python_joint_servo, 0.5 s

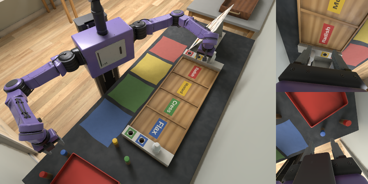R joints 93 86 101 97 -41 -131 52, 441 -503 1003, 0 0 -100, 10 -99 0, 56. L joints 96 86 93 100 27 138 -106, 425 530 982, -11 23 -97, -90 -43 0, 68. Torso joints 709. Base. Camera 864 -283 1800, -47 30 -83, 56 83 -3
right.servo_j([1.622, 1.508, 1.757, 1.690, -0.714, -2.278, 0.909])
right.gripper.move(0.056)
left.servo_j([1.670, 1.498, 1.630, 1.741, 0.471, 2.416, -1.856])
left.gripper.move(0.068)
torso.move(0.709)
base.move(0.000, 0.000, 0.000)

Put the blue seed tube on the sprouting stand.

right.servo_j([1.569, 1.542, 1.703, 1.718, -0.834, -2.106, 0.795])
right.gripper.move(0.054)
